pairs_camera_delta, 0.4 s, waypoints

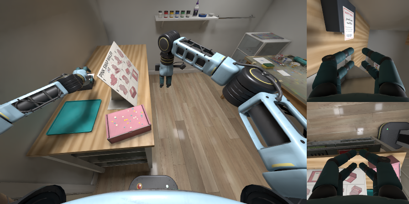R 62 -100 572, 0 62 78, 1 78 -62, 5, tips 18 -10 131, 19 11 131, -19 10 131, -19 -10 131. L -412 -172 638, -23 -42 88, -10 -89 -45, 17, tips 18 17 131, 19 -17 131, -19 -17 131, -19 17 131. Base. Head 0 50. Camera 549, 0 -64 -77

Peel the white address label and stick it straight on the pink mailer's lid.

R: position x=+0 y=+0 z=+0 grip=+1 thumb thumb_x=+0 thumb_y=+0 thumb_z=+1 index index_x=+0 index_y=+0 index_z=+0 middle middle_x=+0 middle_y=+0 middle_z=+0 ring ring_x=+0 ring_y=+0 ring_z=+0 | L: position x=-19 y=+19 z=+95 rotation rx=+13.3 ry=-2.8 rz=+2.2 grip=+1 thumb thumb_x=+0 thumb_y=+0 thumb_z=+0 index index_x=+0 index_y=+0 index_z=+0 middle middle_x=+0 middle_y=+0 middle_z=+0 ring ring_x=+0 ring_y=+0 ring_z=+0 | base forward=+0 left=+0 turn_left=+0.0
